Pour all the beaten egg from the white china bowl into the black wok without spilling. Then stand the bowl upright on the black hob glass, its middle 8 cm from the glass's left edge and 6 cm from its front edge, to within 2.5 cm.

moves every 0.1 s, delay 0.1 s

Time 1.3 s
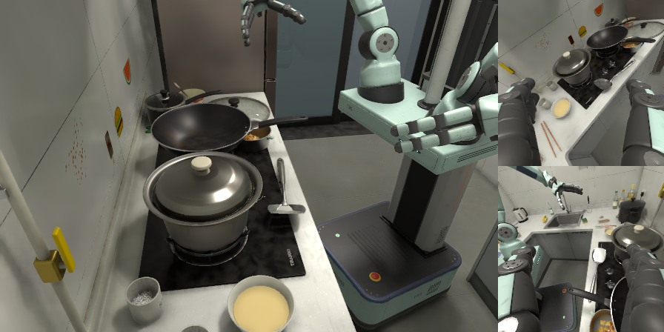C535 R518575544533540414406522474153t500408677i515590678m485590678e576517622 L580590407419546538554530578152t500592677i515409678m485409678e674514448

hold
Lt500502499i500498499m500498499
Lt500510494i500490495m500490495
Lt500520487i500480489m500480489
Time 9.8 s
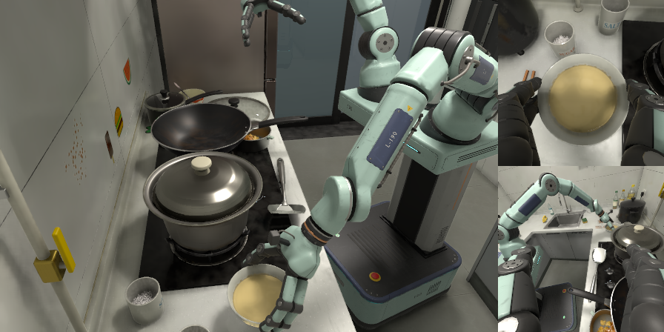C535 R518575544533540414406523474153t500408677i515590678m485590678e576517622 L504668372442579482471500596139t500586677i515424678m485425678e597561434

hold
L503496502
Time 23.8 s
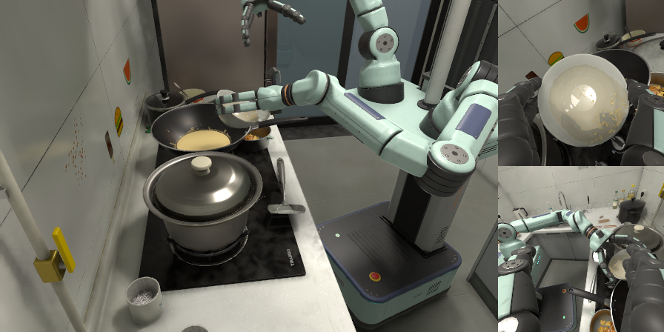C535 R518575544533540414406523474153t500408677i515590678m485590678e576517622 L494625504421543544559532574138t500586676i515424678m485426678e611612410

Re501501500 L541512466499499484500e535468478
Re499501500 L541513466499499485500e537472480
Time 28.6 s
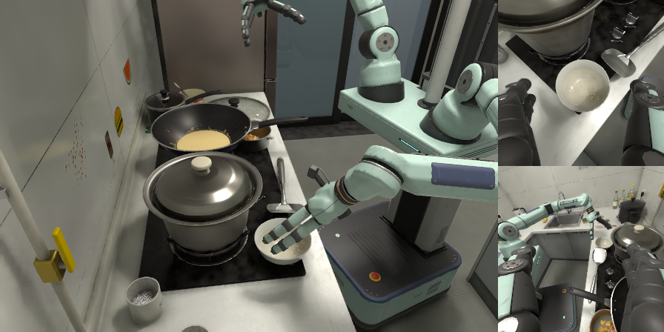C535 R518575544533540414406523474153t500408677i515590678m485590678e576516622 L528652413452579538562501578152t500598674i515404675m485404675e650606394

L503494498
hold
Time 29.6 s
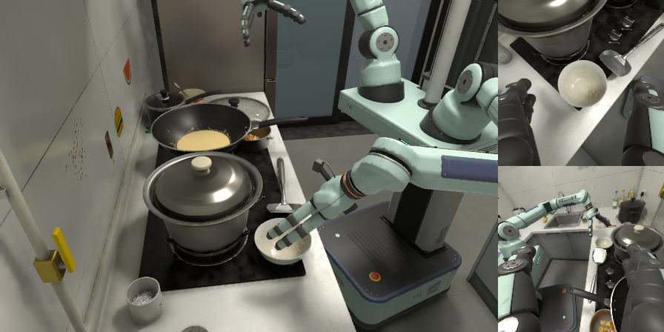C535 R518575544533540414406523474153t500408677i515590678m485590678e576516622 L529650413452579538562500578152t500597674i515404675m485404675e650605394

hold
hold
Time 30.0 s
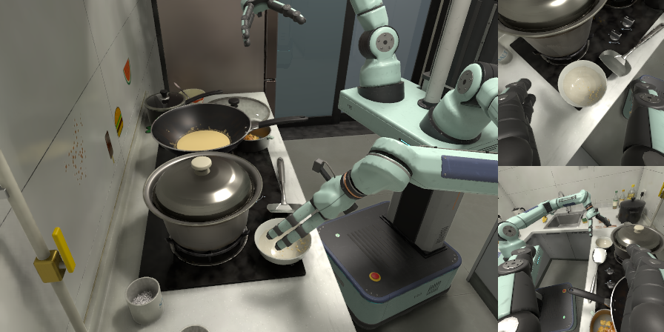C535 R518575544533540414406523474153t500408677i515590678m485590678e576516622 L529650413452579538562500578152t500597674i515404675m485404675e650605394

hold
hold
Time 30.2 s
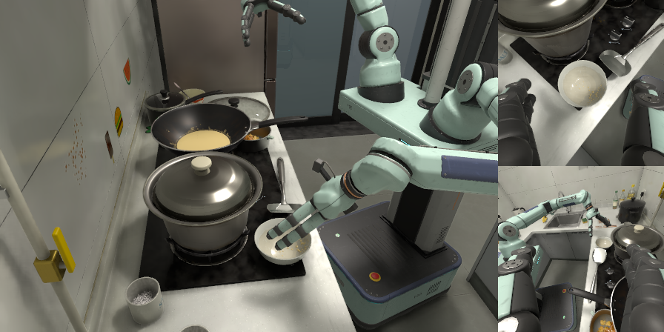C535 R518575544533540414406523474153t500408677i515590678m485590678e576516622 L529650413452579538562500578152t500597674i515404675m485404675e650605394

hold
hold
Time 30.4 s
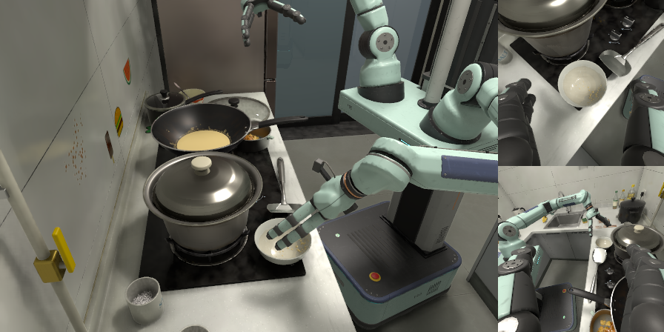C535 R518575544533540414406523474153t500408677i515590678m485590678e576516622 L529650413452579538562500578152t500597674i515404675m485404675e650605394

done
